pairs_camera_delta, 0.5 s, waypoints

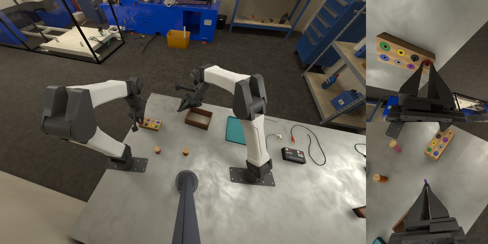R -18 -64 677, -53 70 47, -50 -71 49, 4. L -238 1 714, -2 42 91, -100 0 -2, 18. Camera 633, 0 -56 -83

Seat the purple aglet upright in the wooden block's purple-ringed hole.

R: position x=+0 y=+0 z=+0 rotation rx=+0.1 ry=+0.0 rz=+0.0 grip=-4 | L: position x=+56 y=-35 z=-24 rotation rx=+10.7 ry=+1.6 rz=-13.5
